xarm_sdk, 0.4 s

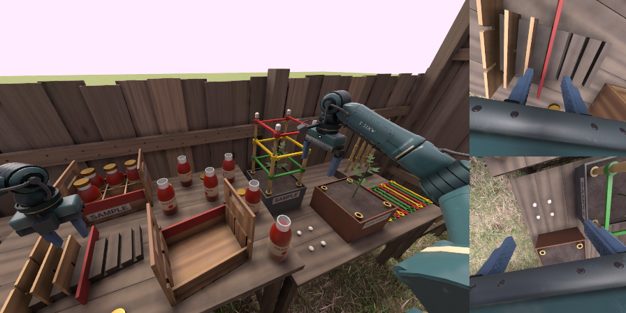R 460 -459 264, -1 0 -100, 100 0 -1, 110. L 518 315 147, 0 0 -100, 19 -98 0, 45. Base. Camera 115 -30 564, 82 -29 -50, -33 -94 0
right.set_servo_cartesian([459.7, -459.0, 263.8, -179.5, -0.1, 90.3])
right.set_gripper_position(850)
left.set_servo_cartesian([518.3, 315.0, 146.8, -179.8, 0.0, 11.1])
left.set_gripper_position(350)
base.move(0.0, 0.0, 0.0)

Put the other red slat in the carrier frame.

right.set_servo_cartesian([459.8, -458.7, 263.6, -179.5, -0.1, 90.3])
left.set_servo_cartesian([518.9, 315.7, 86.3, -179.8, 0.1, 11.1])
left.set_gripper_position(195)
base.move(-0.3, 0.1, 0.0)
